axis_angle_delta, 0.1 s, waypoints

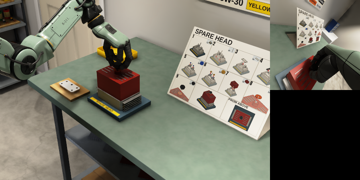R 731 168 185, 0 0 -100, 52 -86 0, 28, tips 20 33 148, 30 79 150, 8 81 149, -14 48 78. Base. Camera 111 -810 785, 49 69 -53, 81 -58 0

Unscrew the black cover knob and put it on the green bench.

position: -0.2 -0.1 0.1; rotation: -0.02 0.02 1.00 17.5; gripper: 1.2; thumb: 0.2 2.4 -0.7; index: -0.2 -1.0 -0.2; middle: -0.1 -1.1 -0.3; ring: 0.0 0.0 -0.3
base: 0.0 0.0 0.0
